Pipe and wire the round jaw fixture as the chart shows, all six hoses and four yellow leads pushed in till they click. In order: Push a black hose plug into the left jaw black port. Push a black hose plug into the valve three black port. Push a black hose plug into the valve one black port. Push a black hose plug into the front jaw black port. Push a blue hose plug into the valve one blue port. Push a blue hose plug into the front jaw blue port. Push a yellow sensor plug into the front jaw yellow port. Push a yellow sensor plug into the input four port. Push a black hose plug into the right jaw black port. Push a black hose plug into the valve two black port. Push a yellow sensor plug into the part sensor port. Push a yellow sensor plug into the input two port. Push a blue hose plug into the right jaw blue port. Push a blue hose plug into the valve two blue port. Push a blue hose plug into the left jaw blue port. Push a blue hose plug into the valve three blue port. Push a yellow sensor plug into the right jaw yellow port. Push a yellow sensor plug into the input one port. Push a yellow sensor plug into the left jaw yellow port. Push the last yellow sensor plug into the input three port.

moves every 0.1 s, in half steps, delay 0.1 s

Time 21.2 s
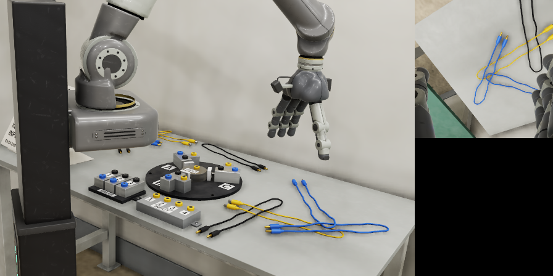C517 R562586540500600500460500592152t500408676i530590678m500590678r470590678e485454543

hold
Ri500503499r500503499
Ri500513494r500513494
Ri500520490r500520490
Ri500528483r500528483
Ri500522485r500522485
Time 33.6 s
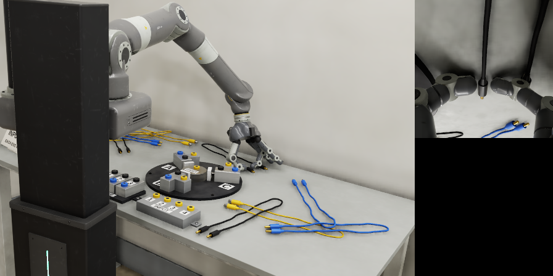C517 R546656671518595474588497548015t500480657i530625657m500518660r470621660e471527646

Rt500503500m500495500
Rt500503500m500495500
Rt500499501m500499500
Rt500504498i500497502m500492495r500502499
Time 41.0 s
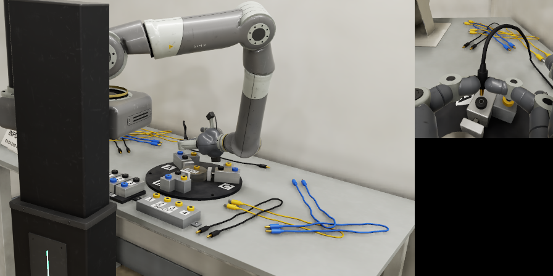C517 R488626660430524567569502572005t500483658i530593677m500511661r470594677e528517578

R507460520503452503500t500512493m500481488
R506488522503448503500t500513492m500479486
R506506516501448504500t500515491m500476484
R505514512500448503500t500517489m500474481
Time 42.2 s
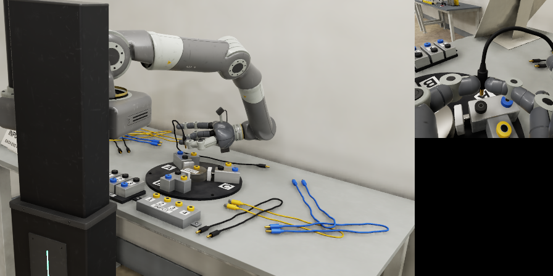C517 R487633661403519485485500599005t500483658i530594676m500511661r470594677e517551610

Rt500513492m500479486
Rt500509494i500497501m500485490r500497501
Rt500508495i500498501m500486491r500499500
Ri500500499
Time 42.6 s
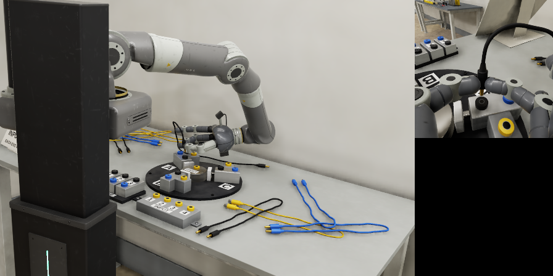C517 R487633661403519485485500599005t500483658i530592677m500511661r470592677e517551610

R503504500499498511500i500502499r500502499
R504508502496498522500
R505514503494500527500t500509494i500502500m500485490e478602496
R507512502496500520500t500511493m500482488e479586494
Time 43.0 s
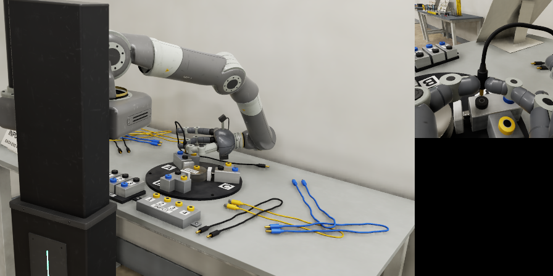C517 R488634661401506484484500599005t500483658i530594676m500511661r470594676e514565610

R508510501t500513492m500479486r500501500
R503508503t500512493i500499500m500481487r500500501
R494510500t500510495i500498500m500484490r500499501
R490510498t500508495i500499500m500486491
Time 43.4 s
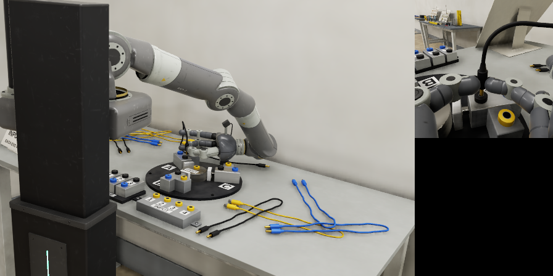C517 R488637661401502484484501599005t500483658i530593677m500511661r470594677e512572610

R492508497r500499500
R496510498i500501500r500500499
R503516500
R503514500t500510495i500501500m500485490r500501499
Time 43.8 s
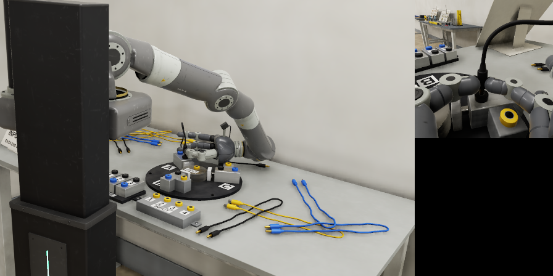C517 R488639661401502484484501599005t500483658i530594677m500511661r470593677e510575611

Rt500511493m500482488
R503502500t500513492m500479486r500501500
Rt500515491m500477484
Rt500517489m500475481
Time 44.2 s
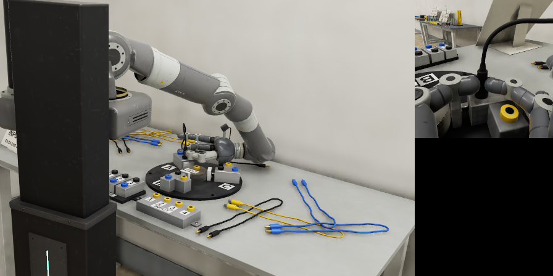C517 R488639661401502484484501599005t500483658i530595676m500511661r470595676e510576611

Rt500518489m500473480
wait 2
Rt500512493m500481488
Rt500503498m500495497
Rt500499500m500501500
R502500499t500497500m500503500
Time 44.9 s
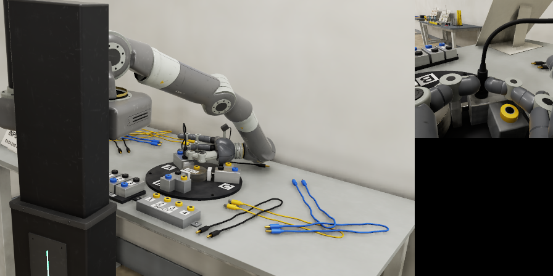C517 R488639661401502484484501599006t500483659i530595676m500512661r470595676e510576611

Rt500496500m500504500
R500500500t500494500i500504498m500507500r500504498
Rt500494499i500516491m500509499r500515492
Rt500496499i500520488m500507499r500520489
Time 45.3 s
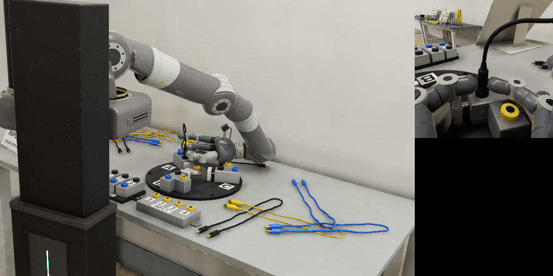C517 R488640661401502484484501599018t500477658i530599674m500518661r470599674e510576611

Rt500499499i500516490m500503499r500520488
Ri500514490r500515489
Ri500510492r500510492
Ri500509493r500506494
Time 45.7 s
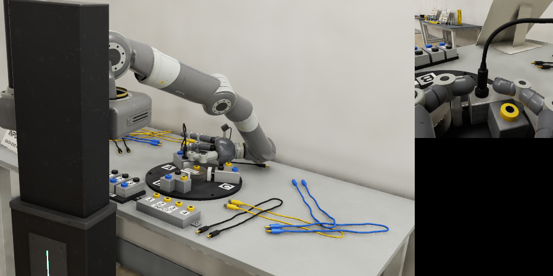C517 R488640661401502484484501599022t500476657i530619661m500522660r470620661e510576611

hold
Rr500502498
hold
R499496498502500499500m500499499
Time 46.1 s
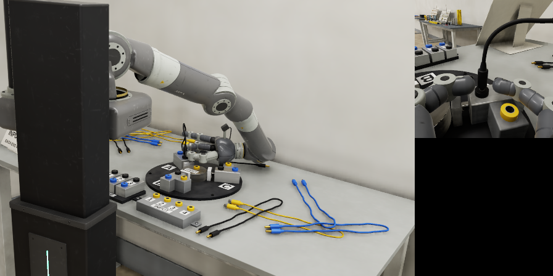C517 R488640661401502484484501599022t500476657i530624657m500522660r470624657e510576611

R496490498503500492500t500502499i500497502m500496498r500498502
R494484500502500485500t500501500i500501500m500499500r500500501e527426503
R496482501503502482500t500502499i500498501m500497499r500498502e522414507
R493480501504502478500t500500501i500502498m500501501r500501499
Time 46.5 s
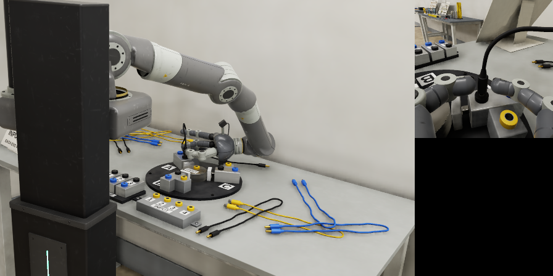C517 R487637661402511485484500599019t500477657i530623658m500519659r470624657e514562611

R492476499505500475500
R496482501503500482500r500504496
hold
R500500500
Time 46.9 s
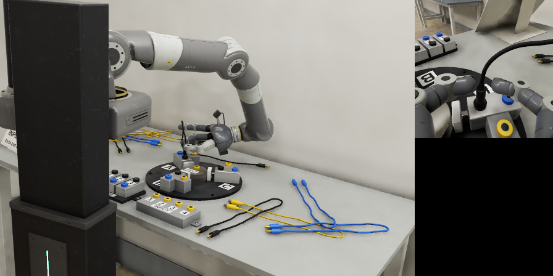C517 R485634661404524485485500599020t500477658i530624657m500520660r470622660e517548611

Rt500504500m500497500r500503497
Rt500506500m500496500
Rm500495500
Rt500504500m500495500
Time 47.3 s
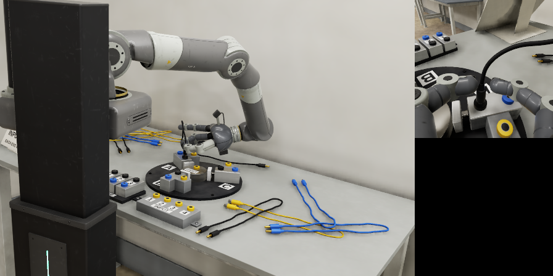C517 R486634661404524485485500599012t500481658i530624657m500517660r470621661e517548611

Rt500499500m500495500
Rm500495501
Rm500495500
Rm500495500
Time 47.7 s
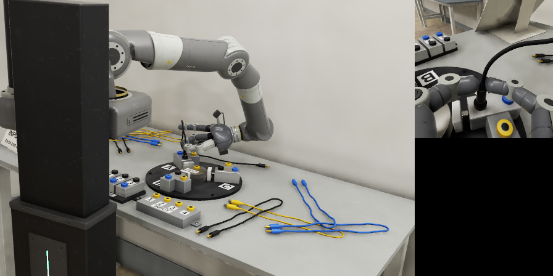C517 R486634661404524485485500599007t500481658i530624657m500511660r470621661e517548611

Rt500503499i500500501m500496498
Rt500508496i500497503m500490494r500501499
Rt500510495i500493506m500488492r500496503
Ri500493506r500493506
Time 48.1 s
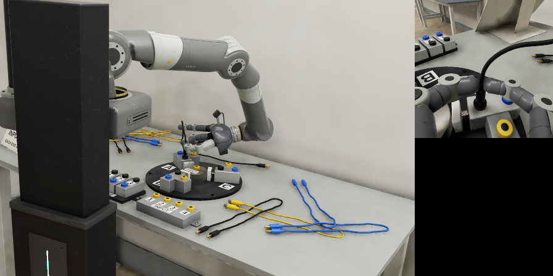C517 R486634661404524485485500599003t500483657i530622659m500509659r470618663e517548611

Ri500492506r500493506
Rt500508496i500492506r500495503
Ri500492506r500496503
Ri500492505r500498501
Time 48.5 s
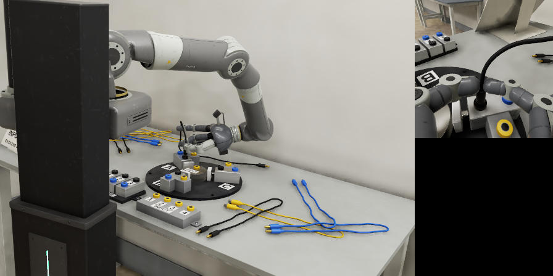C517 R486634661404524485485500599002t500483657i530612667m500509659r470608671e517548611

Ri500492505r500501499
Ri500492505
Ri500492505r500497502
Ri500492504r500495503
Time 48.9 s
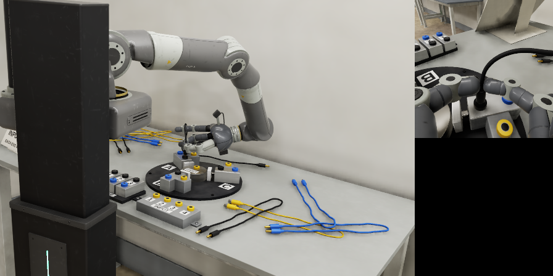C517 R486634661404524485485500599002t500483657i530603673m500509659r470608670e517548611

hold
R500504500500500503500
R500508497501500504500i500496501r500498501
R500514497501500504500t500509496i500497501m500487493r500498501
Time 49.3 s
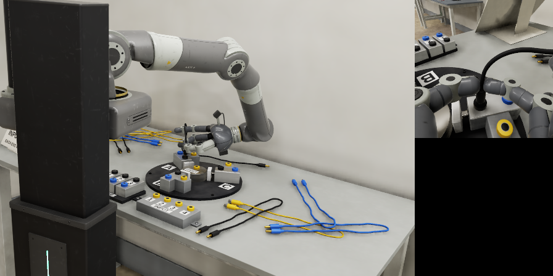C517 R486634661404522485485499599002t500483657i530596675m500509659r470603673e517549611

R499518498t500511495m500484491
R499520498t500512494m500482489r500498501
R499516498t500514493m500479487
R499514498t500516491m500477484r500498501
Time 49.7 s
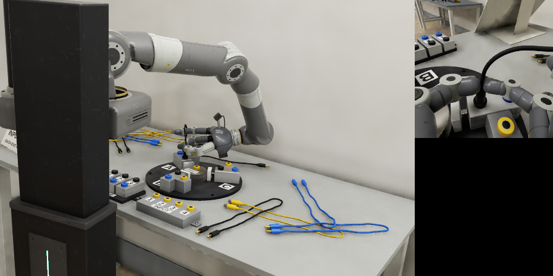C517 R486636661403521486485499599002t500484657i530594676m500509659r470601674e516552611

R498514501t500517490m500475482
R497514500m500475483r500498501
R495514497
R496514495
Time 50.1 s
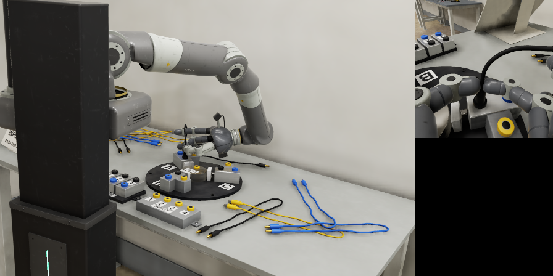C517 R485636661403521486485499599001t500484657i530594676m500508659r470599675e516551611

R499514493
R502514493
R503514495
R503514497
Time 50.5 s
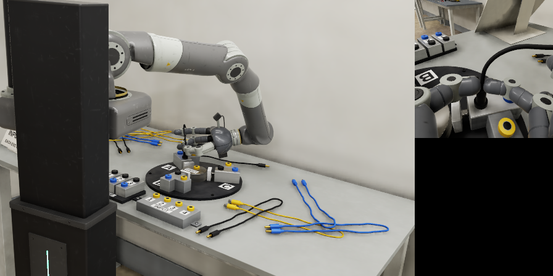C517 R485636661403521486485499599001t500484657i530594676m500509659r470599675e517551611

R500514497
R499514498
hold
hold
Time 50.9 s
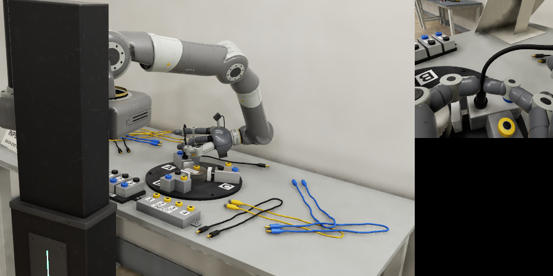C517 R485636661403521486485499599001t500484657i530594676m500508659r470599675e516551611

R500508497t500515491i500502499m500477484r500501499
R500504497t500507495i500512494m500489492r500511494
Rt500497500i500519490m500506499r500520487
Rt500492501i500523486m500513501r500520486
Rt500492502i500519487m500514502r500514489
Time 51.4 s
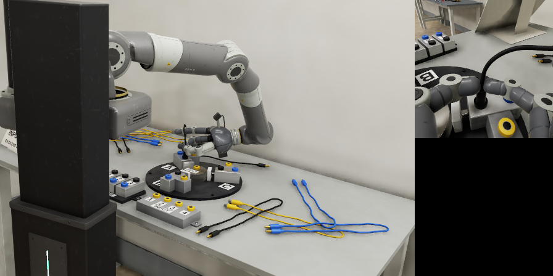C517 R485636661403521485485499599005t500483657i530609669m500511658r470613667e517551611

Rt500492502i500513490m500511502r500509492
Rt500497500m500504501
Rm500500501
Rm500499500
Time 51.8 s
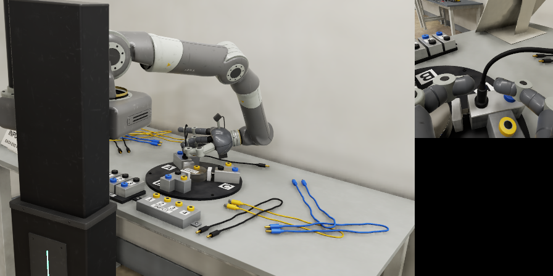C517 R485636660403521485485499599024t500475658i530624658m500523660r470624657e517552611

R504500502t500501500m500499500
R525496505
R548490506
R562486504
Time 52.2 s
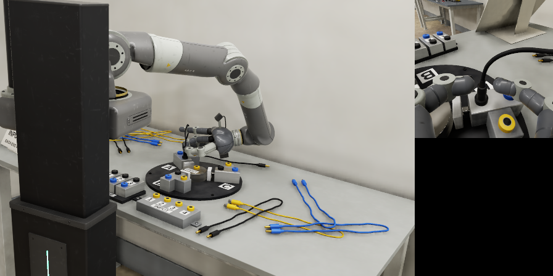C517 R489635661403521485485499599023t500476658i530624658m500522660r470624657e516554611

R566480503
R560466498500500500500
R548448498500500497500
R531432496501502492500
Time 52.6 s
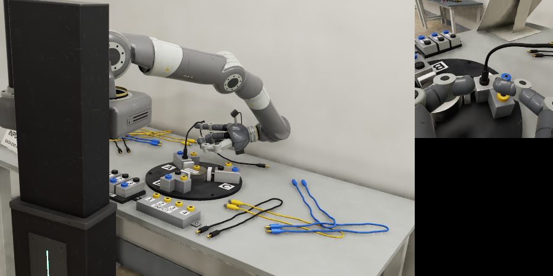C517 R503629661403522486485499599023t500476658i530624658m500522660r470625657e516556610

R514422498501506486500
R513416499503508482500e537388442
R517410501502510472500e537384415
R525404502504512462500e526374411
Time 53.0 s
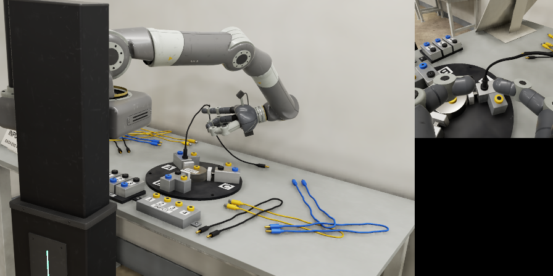C517 R507612661406534490490500599023t500476658i530624658m500522660r470625657e523532599

R528410505503516455500e504364425
R532428509500518452500e480366446
R540462515499520450500e466384476
R547500520496520450500
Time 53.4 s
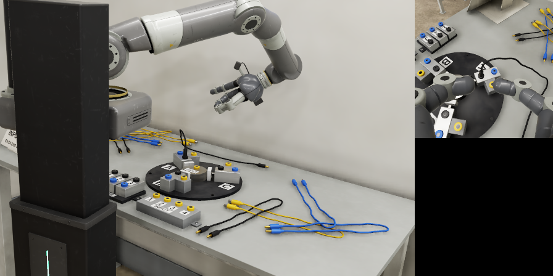C517 R514596663423564501502501600022t500476658i530624658m500522660r470625657e520504587

R549526523495520451500
R548540522494522450500
R541540517494522450500
R536534511494520450500
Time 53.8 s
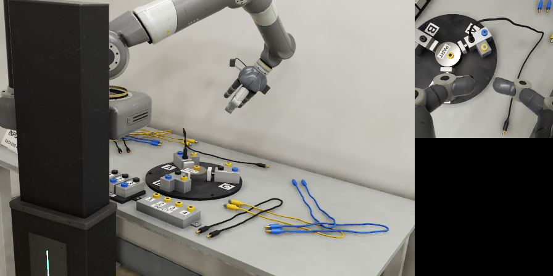C517 R526603667452588507519502598022t500476658i530624658m500522660r470625657e513492590

R534530505491520450500
R532526504488520450500
R530524503488520450500
R527526503486520451500
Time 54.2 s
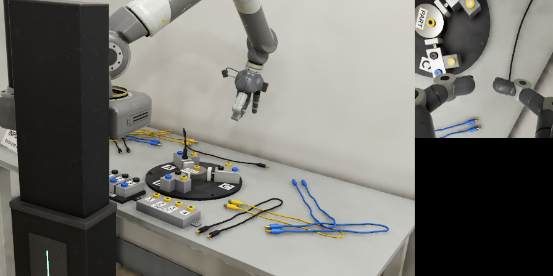C517 R534609669488599504535501594022t500476658i530624658m500522660r470625657e501482598

R524526503487516458500
R518528503488512468500
R513520499493506480500
R504510499
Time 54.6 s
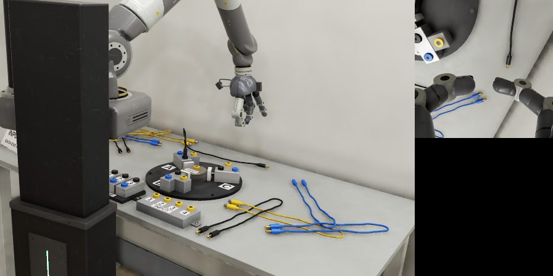C517 R539615669514599495545498589022t500476658i530624658m500522660r470625657e492481609

hold
R499502498499500498500
hold
Rt500501500m500498500
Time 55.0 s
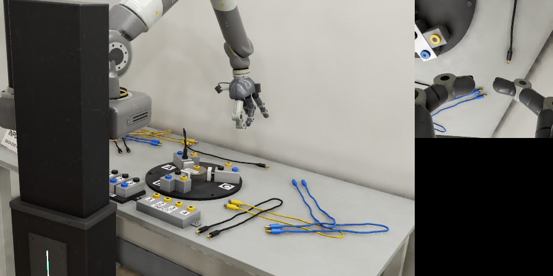C517 R540615669517598495545497589022t500476658i530624658m500522660r470625657e491481609

R501500502498490501500t500504500m500495500
R505500506498476504500m500495500
R508504509500462506500t500500499i500501499m500499499
R511510509498452507500t500504498i500499501m500492496r500497503e535518480
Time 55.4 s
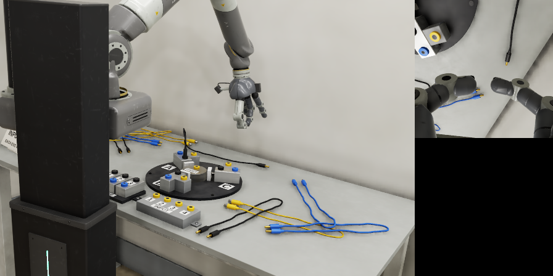C517 R540615670515599496534499594015t500479658i530624658m500518660r470625657e494482608

R509516511497448508500t500502500i500501499m500499500r500501500
R508518509497448508500t500503498i500499500m500493497r500497502
R507518505495448507500t500499501i500501499m500502502r500499500
R507520502494446505500t500500501i500503497r500502498
